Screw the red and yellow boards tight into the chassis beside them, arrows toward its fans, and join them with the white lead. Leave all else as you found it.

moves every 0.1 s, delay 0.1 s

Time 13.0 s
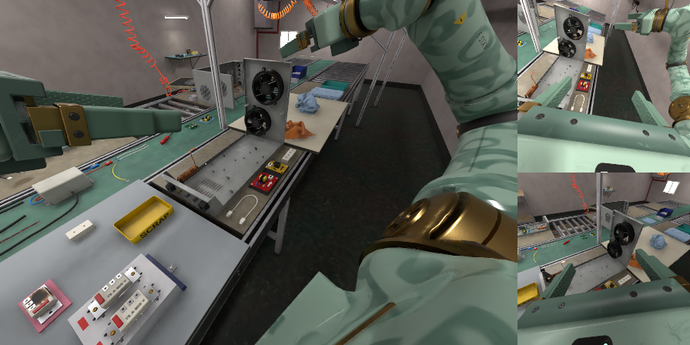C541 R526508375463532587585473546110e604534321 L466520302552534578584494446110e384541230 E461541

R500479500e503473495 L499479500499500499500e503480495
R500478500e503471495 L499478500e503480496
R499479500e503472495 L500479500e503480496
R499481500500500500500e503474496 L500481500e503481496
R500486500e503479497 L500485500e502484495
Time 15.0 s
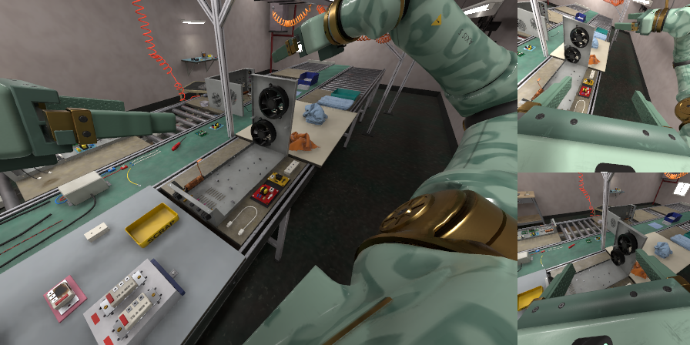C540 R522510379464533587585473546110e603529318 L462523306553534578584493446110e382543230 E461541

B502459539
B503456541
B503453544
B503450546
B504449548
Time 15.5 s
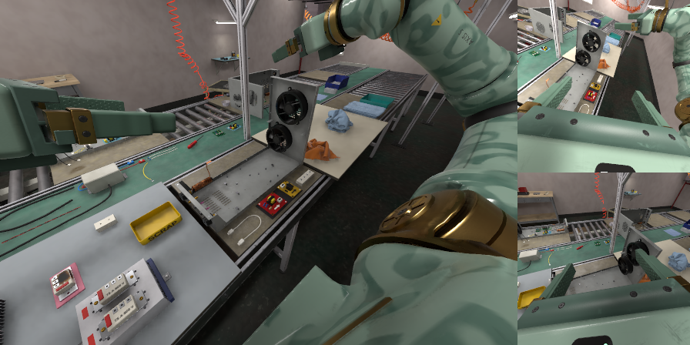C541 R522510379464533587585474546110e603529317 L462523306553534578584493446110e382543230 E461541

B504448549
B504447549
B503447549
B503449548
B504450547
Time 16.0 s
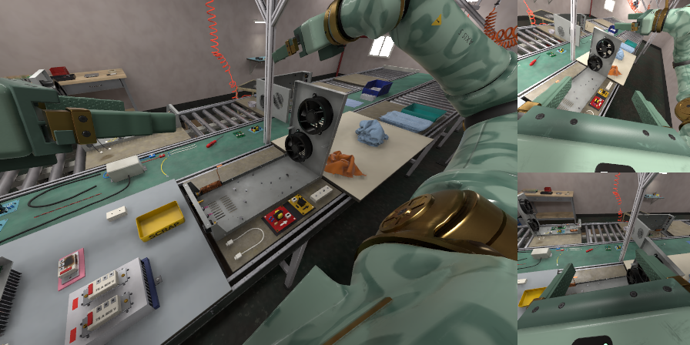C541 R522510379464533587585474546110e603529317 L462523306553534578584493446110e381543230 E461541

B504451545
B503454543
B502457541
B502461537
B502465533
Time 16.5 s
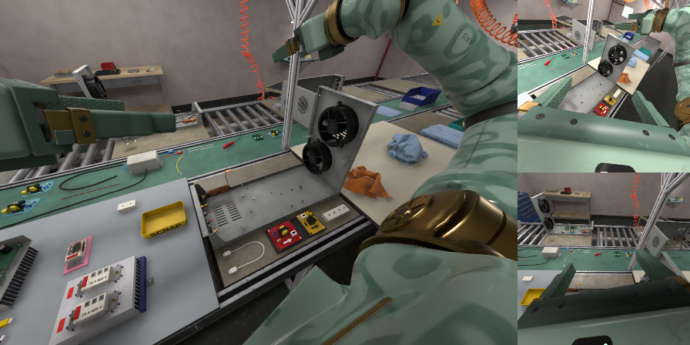C541 R522511379463533587585474546110e603529318 L462523306553534578584493446110e382543230 E461541

B502469529
B501473525
B501479520
B501484515
B500490509
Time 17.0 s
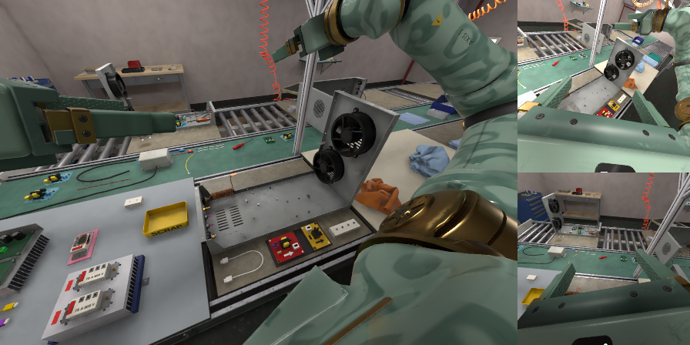C541 R522511379463533587585474546110e603529319 L462523306553535578584493446110e382543230 E461541

B500495504
hold
hold
hold
hold
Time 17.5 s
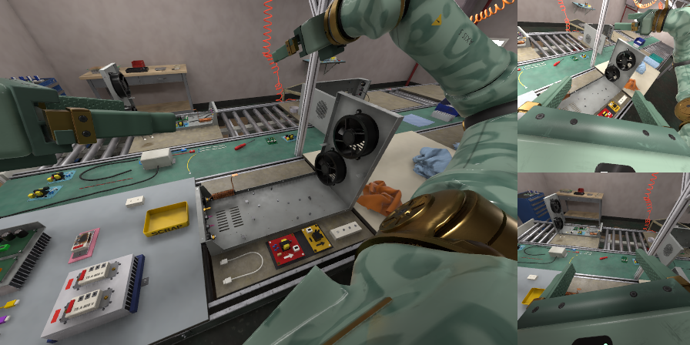C541 R522510379463533587585474546110e603529321 L462523306553534578584493446110e384543230 E461541

hold
E505501
E526503
E558507
E590510
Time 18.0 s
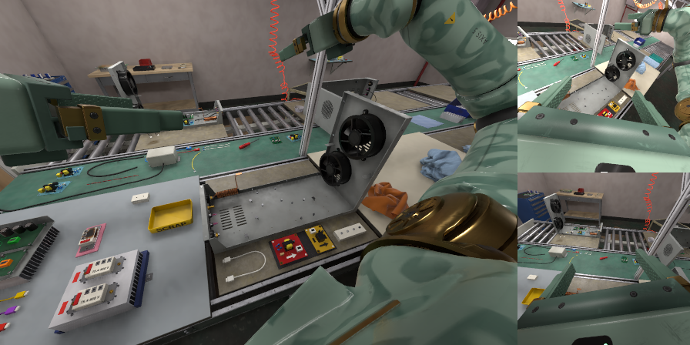C541 R530510378468533589587474541110e608529315 L466523308557534575581493442110e384543236 E464541

E609513
E611513
E593511
E561507
hold
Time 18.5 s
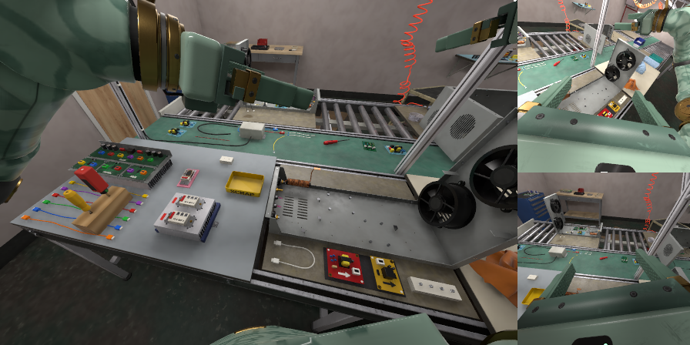C544 R601509343517533593596474491110e636528249 L510522315587534536540493409110e403542295 E494544

hold
hold
hold
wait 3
Re499496498
Re499491492
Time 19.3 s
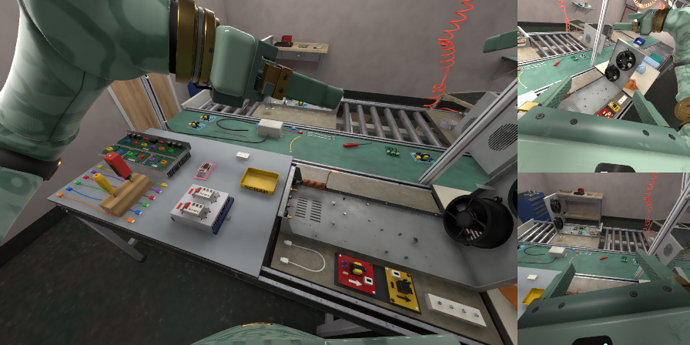C545 R608509336524533591595474485110e637527240 L516522314589534530534493406110e407542301 E498545

Re498486488
Re497482484
Re495478482
Re493475480
R499500500e490472480
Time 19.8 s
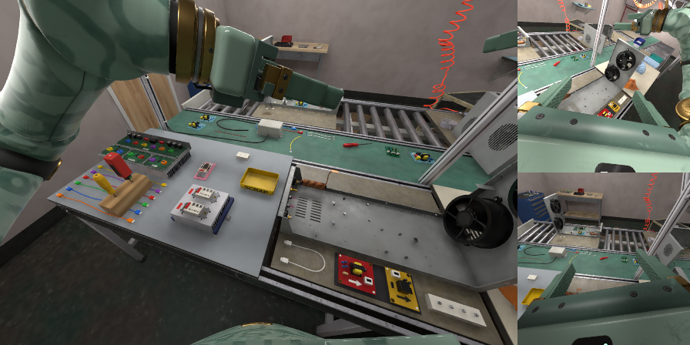C545 R608509336524533591595473485110e636519233 L516522314589534530534493406110e407542301 E498545

R498501500500499500500e488472482 L499501499499500500500
R481506505500490502500e497492494 L496513498487503499500
R460513512500477504500 L491529497472506497500
R443518516502468507500 L486542496461507496500
R433517514504464510500 L483548493456507496500
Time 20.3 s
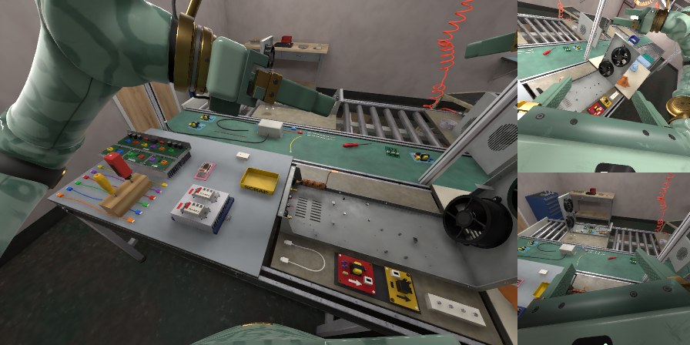C545 R600512338508534594597476500110e634514229 L514528314591537519530474408110e406548301 E498545

R430509506507463518500e509546527 L478552487457506496500
R431499498510464526500 L474553481460504496500
R445488494511471532500 L473549478467501497500
R463481494510479535500 L475546478473499498500
R482480496508487534500 L478539480480498498500
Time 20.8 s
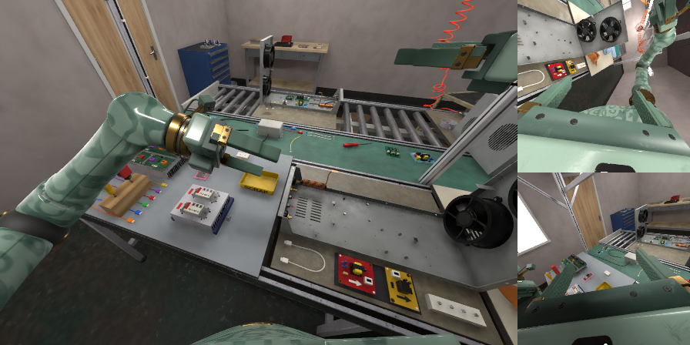C545 R566515341443509582582506557110e638533241 L502555306594531485519416450110e396575285 E498545

R498485501505494529500 L482532483486498499500
R508488504503499525500 L485526486491497499500
R510489504503500523500 L486524487492497499500
R513494504501500525500 L484526486491496499500
R520505506495498533500 L478536481490494499500
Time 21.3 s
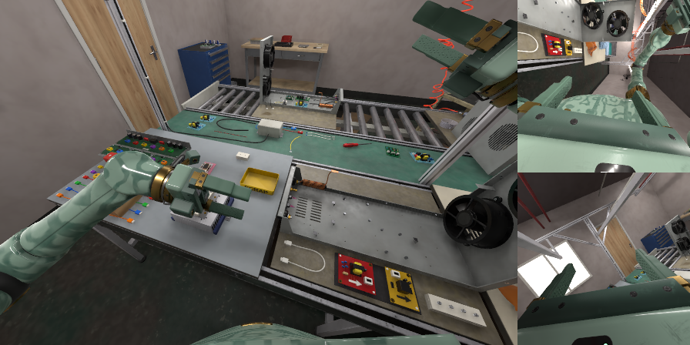C545 R564507341440470574563538567110e638536242 L493572297596523482518405475110e386584266 E498545

R522519506490495540500 L473545476490492499500
R514539503486491540500 L470550473491489499500
R505555502484489536500 L470551473493488500500
R501563505483496532500 L470551474496488502500
R500566508482505526500e495531517 L470551475498487504500
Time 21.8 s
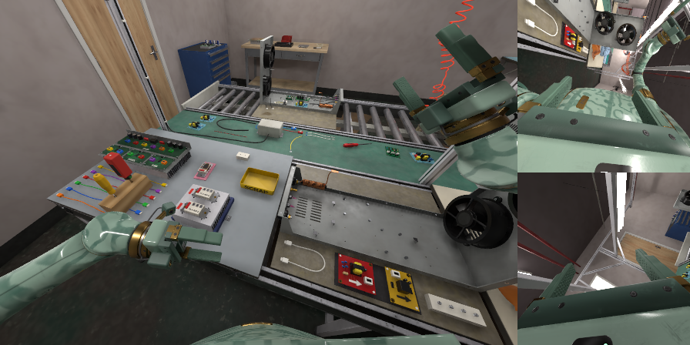C545 R572522344459451577516579559110e638541244 L479595284598519496519402495110e374582236 E498545

R496568508480509517500e494530516 L469552475499486506500
R490567506478509506500 L468553474501486508500
R484570503475506495500 L467554475503487510500
R482570500473502485500 L467554476504487513500
R482569495472498474500 L467555476504488516500
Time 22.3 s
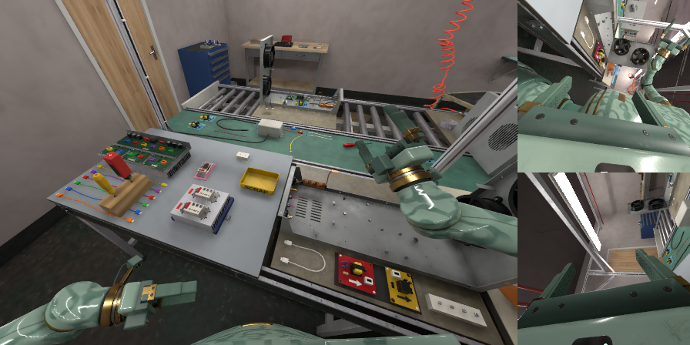C545 R567563347480482596503598519110e634557251 L460625269592532522533406500110e370569209 E498545

R485566491471494467500 L467556476505489518500
R491561487472491463500 L466558477505491520500
R498556482473489461500 L466559478505493523500
R506551479473488461500 L467559479505495526500
R512545476472489463500 L468557480504498528500
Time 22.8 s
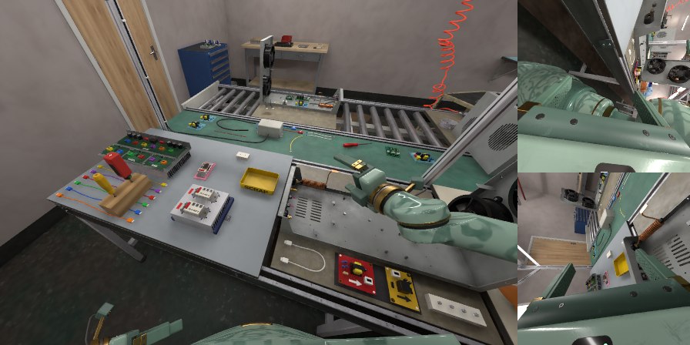C545 R562593342477539589557580479110e634555254 L444653259573556539561421498110e376570195 E498545

R518538473472490467500 L472554484502501527500
R521532472473491471500 L475549488502503526500e486509538
R523527473475493475500 L474548490502505527500e488513544
R523522474477495478500 L471550488500508529500e497520540
R520516479481496483500 L472549489498510529500e506524529
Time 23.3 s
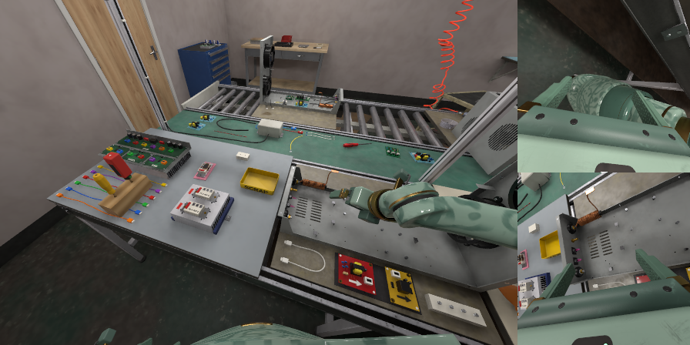C545 R573614326503586552594516468110e632555261 L427684250536583542593465490110e375579209 E498545

R511508489490498491500 L477544490497510527500e513527518
R504502497497500497500 L484534492497508522500
L492518495498505512500
hold
hold
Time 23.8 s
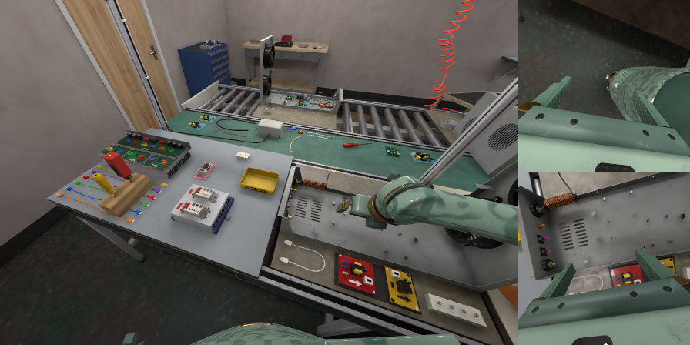C545 R577617322512591540595500470110e631556263 L417701247509593537597500477110e379588214 E498545

hold
hold
R502511492500501500460
R504523483500501500460
R506531476500500500460
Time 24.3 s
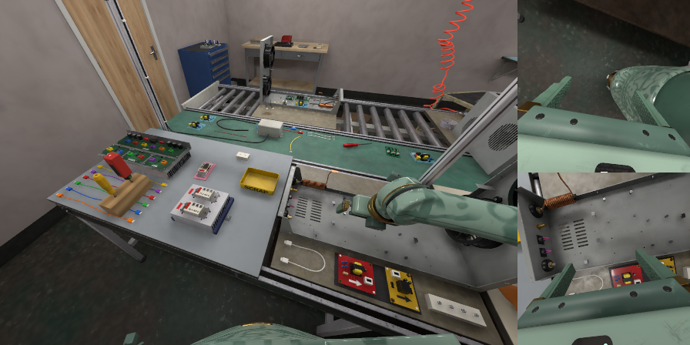C545 R577620320513591540595500469083e632557261 L417701246509593536597500477110e379588214 E498545

R507535472500500500486
R507537471
R506537472
R506534474
R506529477500501500500e500504495
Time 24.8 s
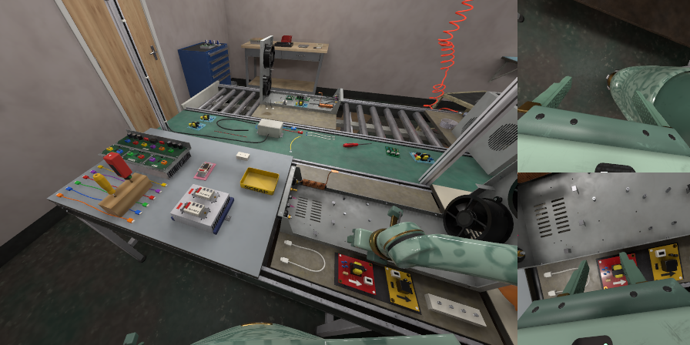C545 R581640306513591540595500469056e633560254 L417701246509593536597500477110e379588214 E498545

R504519484
R502510492
R501505496
hold
hold
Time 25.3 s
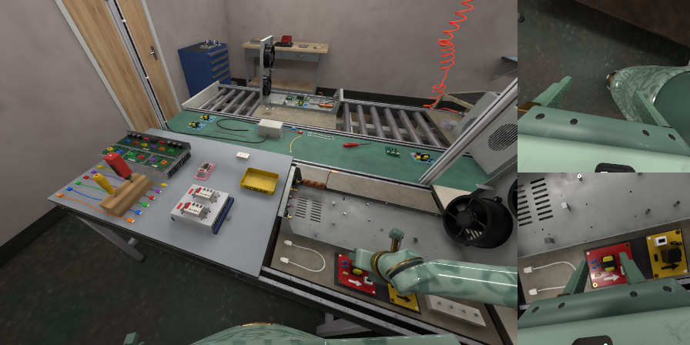C545 R582647300513591540595500469056e633561253 L417701246509593536597500477110e379588214 E498545

hold
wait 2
R501510497
R502521493
R501523494
R501519497
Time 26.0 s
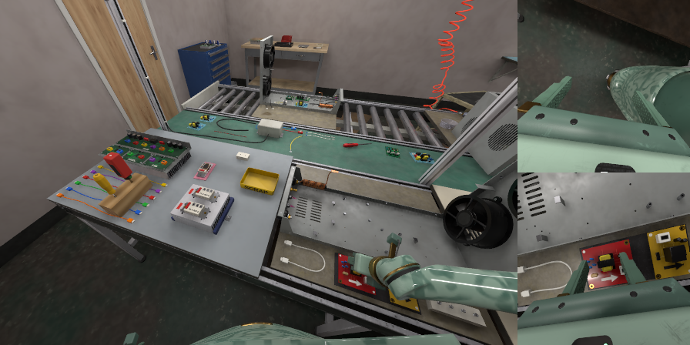C545 R583653298513591540595500468056e632563253 L417701246509593536597500477110e379588214 E498545

R501514498
R500509499
R499505500
hold
hold
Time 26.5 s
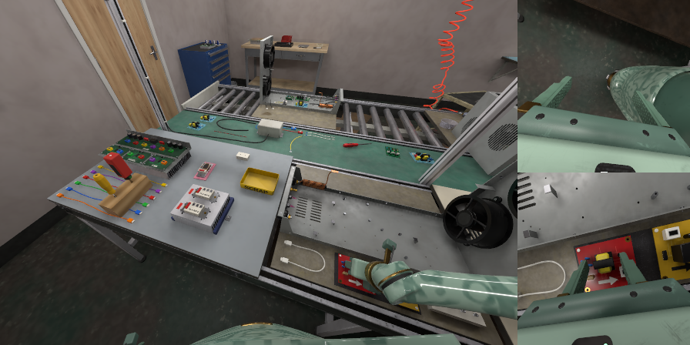C545 R583659297513591540595500469056e630567254 L417701246509593536597500477110e379588214 E498545

hold
R500499500500500500460
R500499500500500500460
R500500500500500500460
R500500500500500500490
R500500500500500500490
R500500500500500500490
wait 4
R501487500
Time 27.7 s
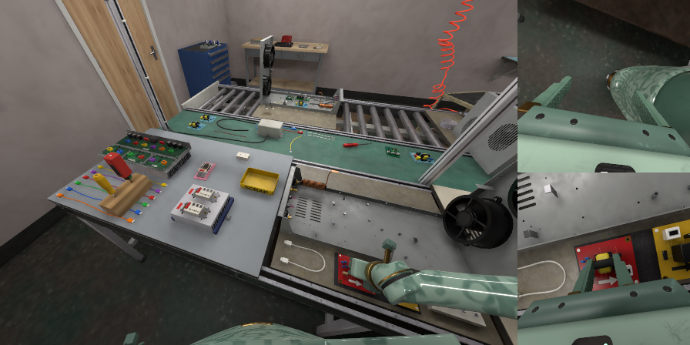C545 R583659298513591540595500469033e630567254 L417701246509593536597500477110e379588214 E498545

R501475501
R504472509
R508476520
R514486534
R518497543
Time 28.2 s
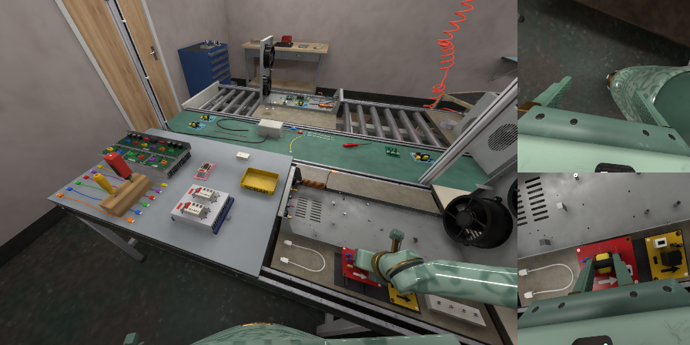C545 R585648302513591540595500469033e633561253 L417701246509593536597500477110e379588214 E498545

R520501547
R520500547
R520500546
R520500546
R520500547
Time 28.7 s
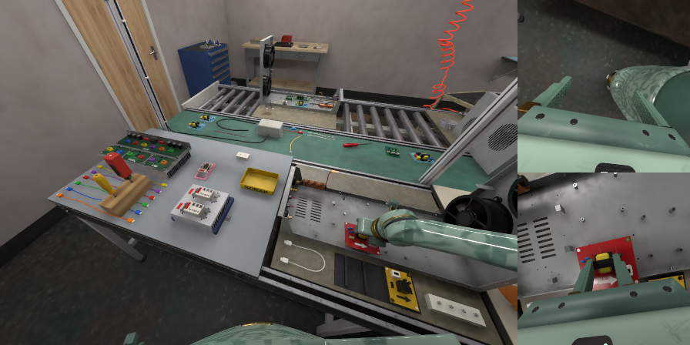C545 R596648329513591540595500469033e630561261 L417701246509593536597500477110e379588214 E498545

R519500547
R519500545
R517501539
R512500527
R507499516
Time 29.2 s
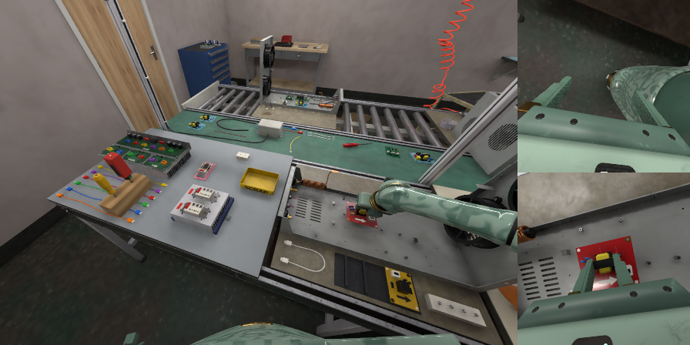C545 R606649350513591540595500469033e625565270 L417701246509593536597500477110e379588214 E498545

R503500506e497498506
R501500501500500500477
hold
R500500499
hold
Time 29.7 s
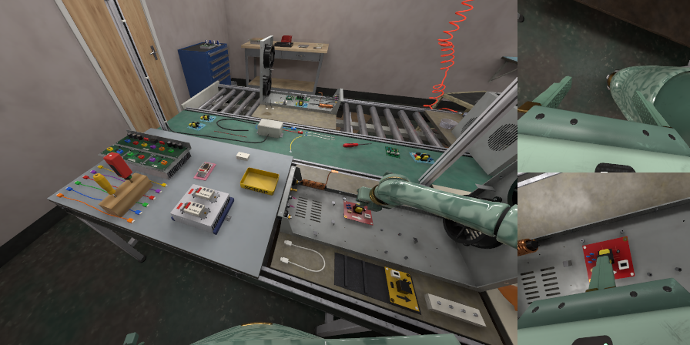C545 R608649355513591540595500468000e623564273 L417701246509593536597500477110e380588214 E498545

R500500500500500500540
R500500500500500500540
R500499500500500500540
R500499499500500500522
hold
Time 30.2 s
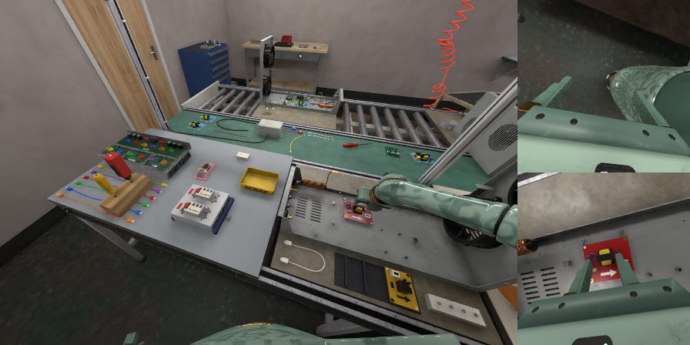C545 R607649355513591540595500468055e623564273 L417701246509593536597500477110e380588214 E498545

R500500500
hold
R500499500
hold
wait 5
R502509503498501501500
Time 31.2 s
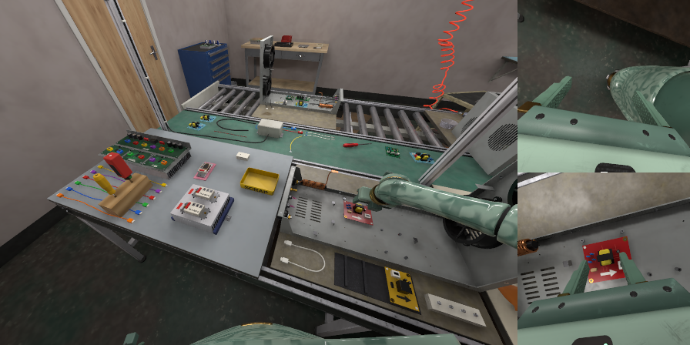C545 R608649355513591540595500468056e623564273 L417701246509593536597500477110e379588214 E498545

R503518506495501501500
R502520505
R501517502498501500500
R501513500
R500508499500500500500
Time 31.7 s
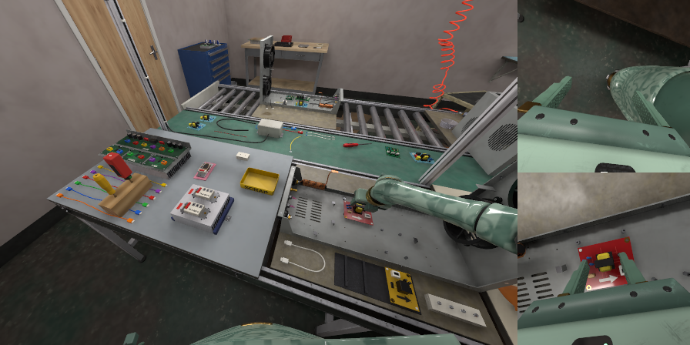C545 R609657356513593535594499467056e618568277 L417701246509593536597500477110e380588214 E498545

hold
R500501500
hold
hold
R500499500500500500460
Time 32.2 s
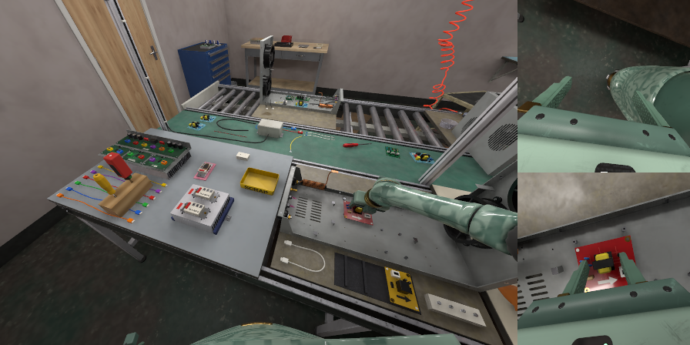C545 R609659356513593535594499467056e617570278 L417701246509593536597500477110e379588214 E498545

R500499500500500500460
R500499500500500500462
hold
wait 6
R499489499
R499480499
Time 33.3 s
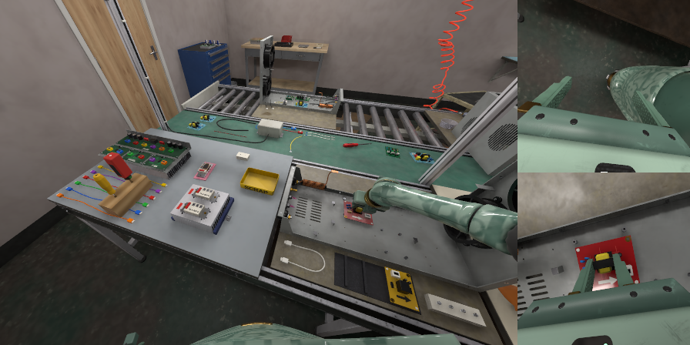C545 R608659356513593535594499467033e617570278 L417701246509593536597500477110e379588214 E498545

R499477497502499499500
R497481494504499499500
R498487495504499500500
R498494497502499500500
R499498499
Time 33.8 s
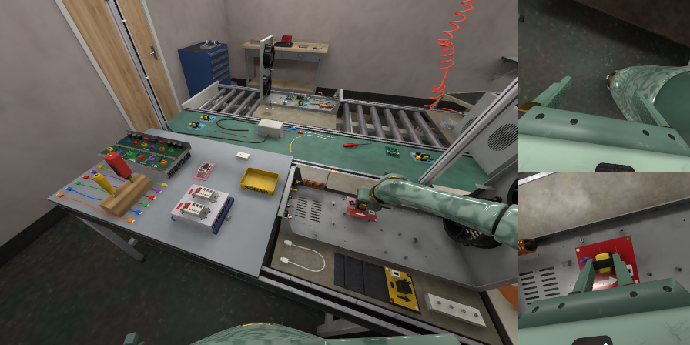C545 R607649355513591539595500469033e622565273 L417701246509593536597500477110e379588214 E498545

hold
R500499499
hold
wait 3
R502504508501500500500
R505509515
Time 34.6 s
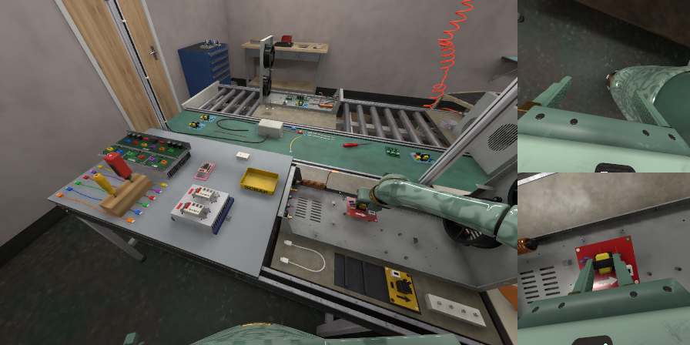C545 R607649354513591540595500469033e623565273 L417701246509593536597500477110e379588214 E498545

R505512515
R504511512
R502509506
R500508502
R500507500
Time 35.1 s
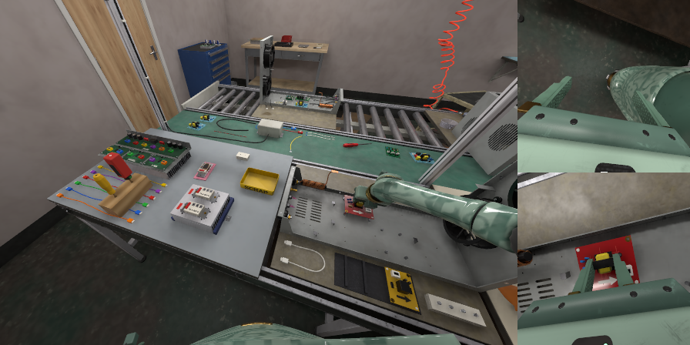C545 R609655361513591540595500469033e618569278 L417701246509593536597500477110e379588214 E498545

R500506500500500501500
R500505499
R500505499
hold
hold
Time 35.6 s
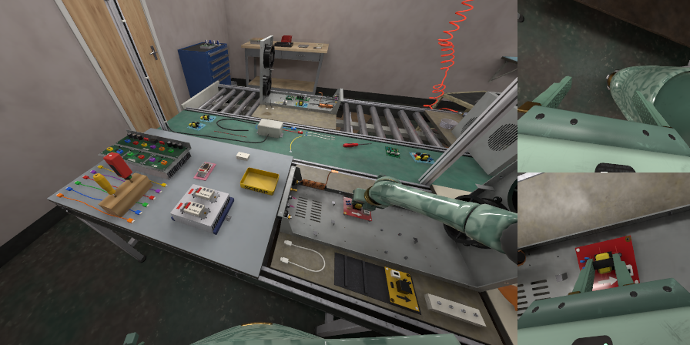C545 R609658361512591540595501469033e616571278 L417701246509593536597500477110e379588214 E498545

R500501500
hold
hold
R500501500500500500523
hold
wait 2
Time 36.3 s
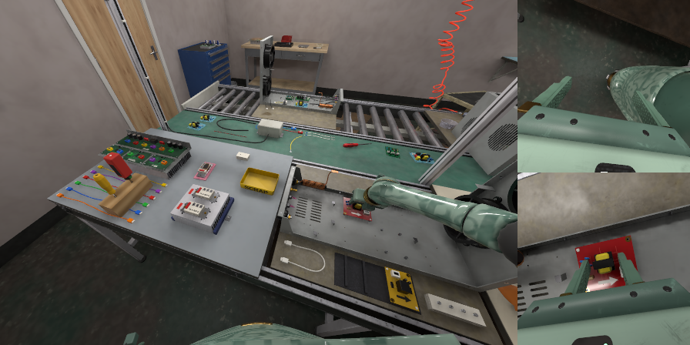C545 R609659361513591540595500469056e616571279 L417701246509593536597500477110e380588214 E498545

hold
hold
R500486498
R500474494
R502475480
R503484463
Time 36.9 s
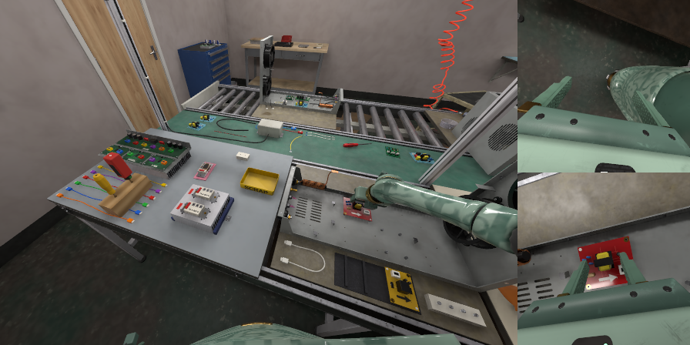C545 R609653360513591540595500469056e619568277 L417701246509593536597500477110e379588214 E498545

R504493453
R503497450
R503499448
R503500448
R503500449
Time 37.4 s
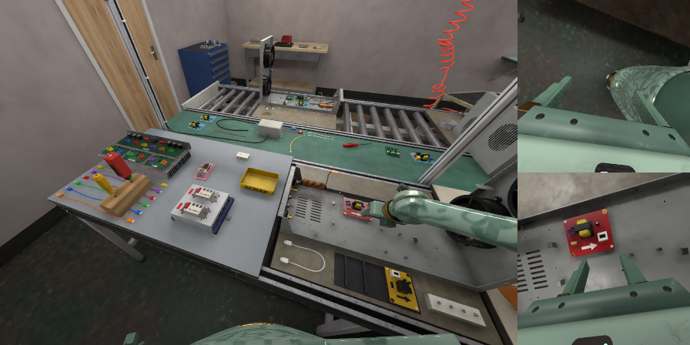C545 R611649336513591540595500469056e631559260 L417701246509593536597500477110e379588214 E498545

R503500449
R503500448
R504500448
R504499449500500500500
R503499450
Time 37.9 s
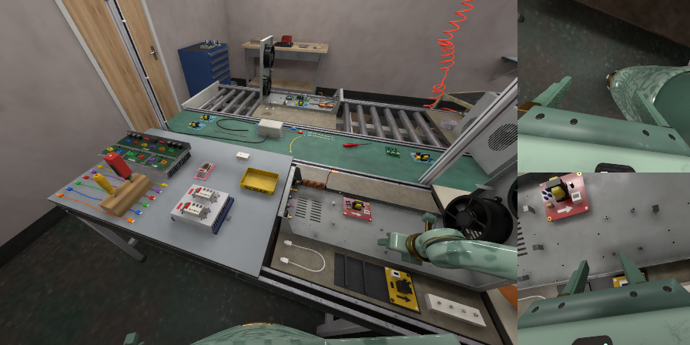C545 R613648309513591540595500469056e637549244 L417701246509593536597500477110e380588214 E498545

R503499452
R503500457
R502500469
R501500481
R500500491
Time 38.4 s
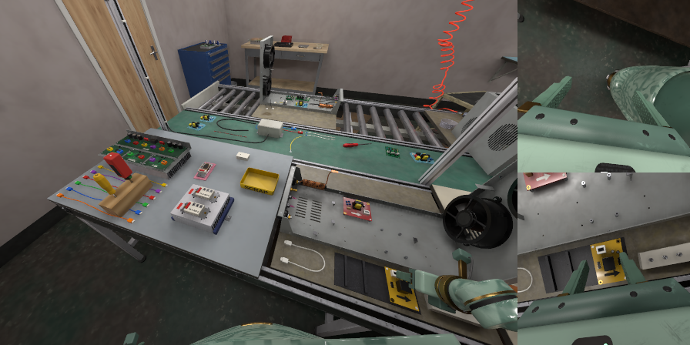C545 R614648285513591541595501469056e638538235 L417701246509593536597500477110e380588214 E498545

hold
hold
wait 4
R501500500
hold
R501500500500500499500
